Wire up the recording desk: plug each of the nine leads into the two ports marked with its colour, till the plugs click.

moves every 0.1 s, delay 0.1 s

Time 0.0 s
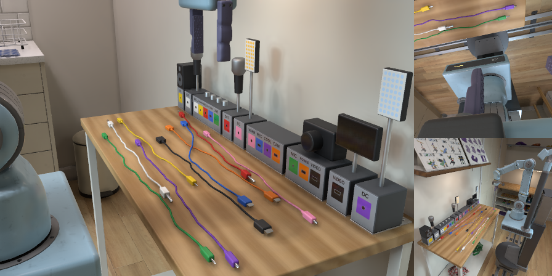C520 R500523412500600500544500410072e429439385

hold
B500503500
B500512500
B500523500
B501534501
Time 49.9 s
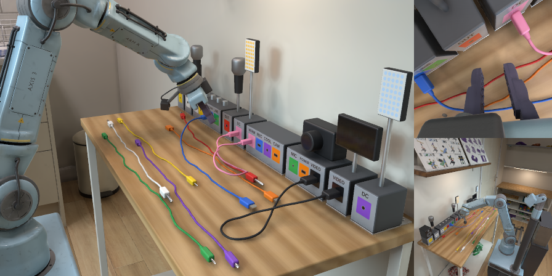C520 R507585521550586501500501400025e420507477

R513500434499524500500
R512501436500523500500
R512500436500523499500
R512500436499523499500
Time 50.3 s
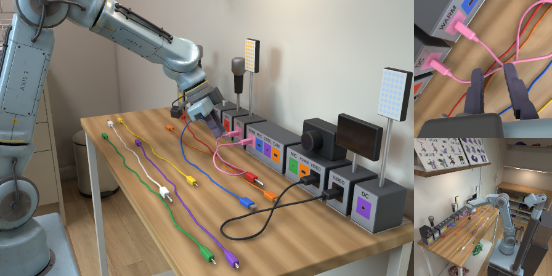C520 R513585493548586483466500406025e420506472

R512500437499523500500
R512500436499523500500
R511502437500522500500
R511505436500523500500
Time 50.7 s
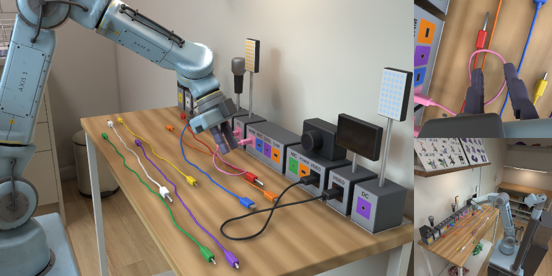C520 R519585465540586467436500423025e425507470

R511510441499522500500
R508515452499519500500
R505513469500513500500
R502507487
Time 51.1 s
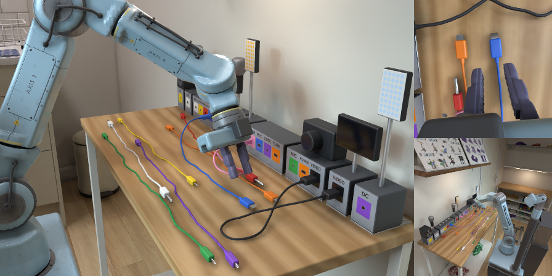C520 R523590442528586456416500446025e435511470

hold
R500500501
hold
R501506498
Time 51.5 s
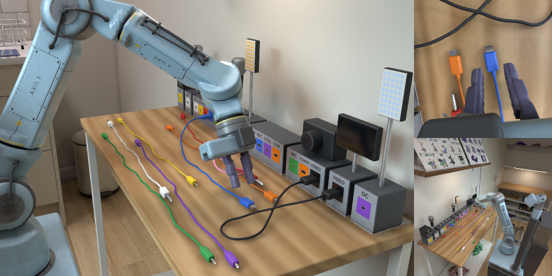C520 R523591440527586456415500448025e436511470

R503518495501498500500
R504523495502498501500
R502517497
R500509500500499500475
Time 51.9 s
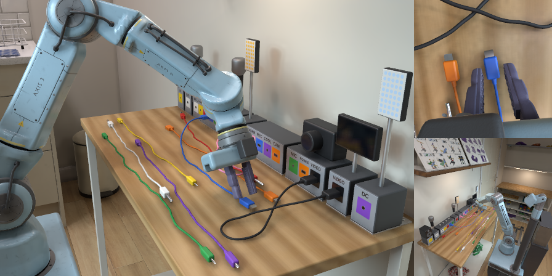C520 R525598438527587458416500447025e440513470

hold
hold
hold
hold
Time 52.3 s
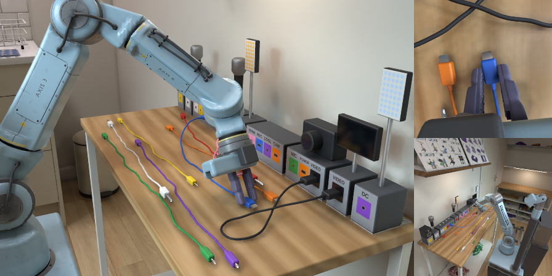C520 R524599438527586458416500446017e440513470

hold
R500495501
R499488502
R499480502
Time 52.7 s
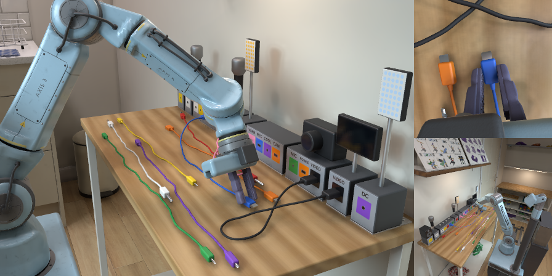C520 R524598439527586458416500446017e439512470

R499473501
R500474504500496500500
R500483512500489500500
R501490521500482500500
